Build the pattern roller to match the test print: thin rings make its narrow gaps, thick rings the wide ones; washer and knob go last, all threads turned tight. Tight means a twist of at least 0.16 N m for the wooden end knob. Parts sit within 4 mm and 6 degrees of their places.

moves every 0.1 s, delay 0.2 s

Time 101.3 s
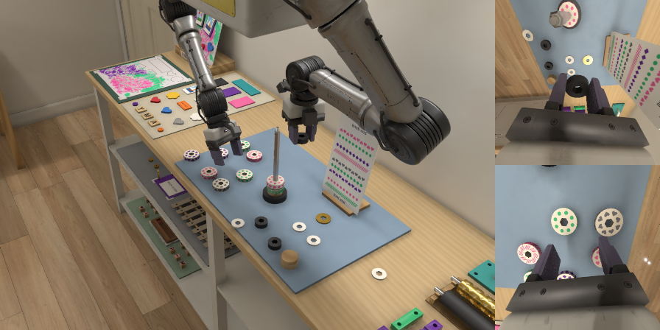C536 R483720563523594476428500430066e446621626 L533674520500600500596500529035e579626451

R457503531510500511500 L479496523500504500500
R459503530510500510500 L481498520500504500500
R463502528509500509500 L485499516500503500500
R471502520507500507500 L489500511
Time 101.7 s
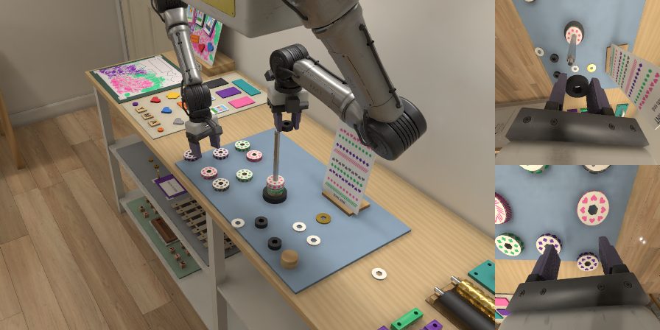C536 R464722577509599491428500430066e440615630 L524671530500600500597500522035e572632463

R481501514505500504500 L493501508500501500500
R490501507 L497501504
R497501502501500501500 L499500501
hold
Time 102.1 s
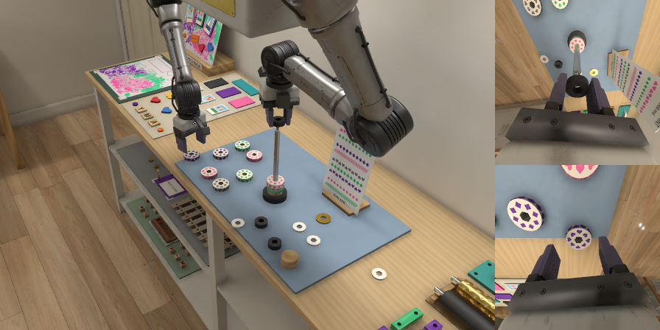C536 R453722585500600500428500430066e436612632 L519671535500600500598500520035e568634469

hold
R500509500 L500506500500497500500
R501519499 L500512500500495500500
R501524498 L500515499
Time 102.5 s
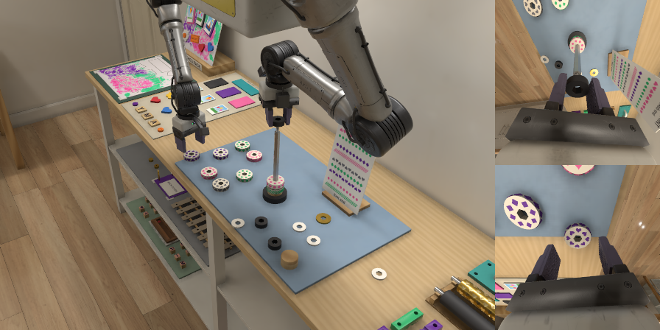C536 R453724585500600500428500430066e437613631 L519672535500600500598500521035e568634469

R500522499500500500483 L500513500
R499515501 L499512500
R501508501 L500512500501500500500
R500503500 L500513500507500502500
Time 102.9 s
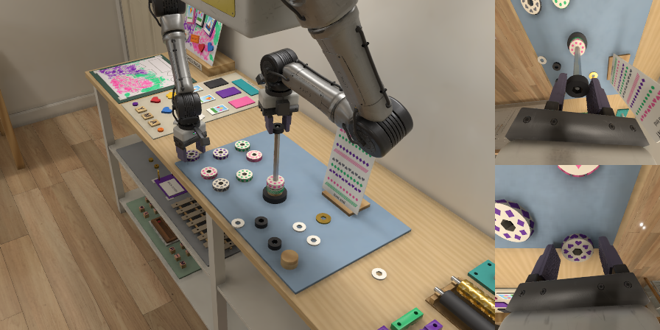C536 R453732585500600500428500430066e439617628 L519677535500600500597500524035e568634469

L500514500514500504500e500499474
L500514500518500505500
L500514501519500504500
L500514501519500504500
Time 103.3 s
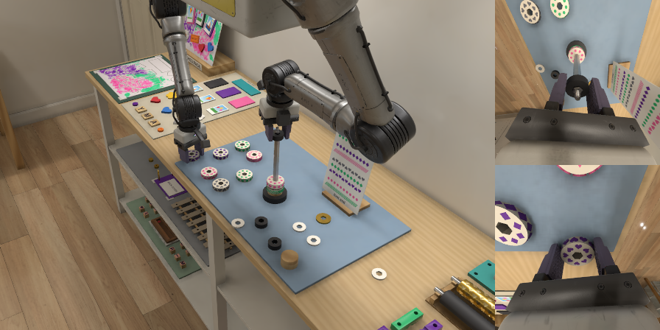C536 R453733585500600500428500430051e439618626 L519683535496599516597500524036e568634460

L500514500518500504500
L500510500518500505500
L500507501518500505500
R501495500 L500508501519500505500
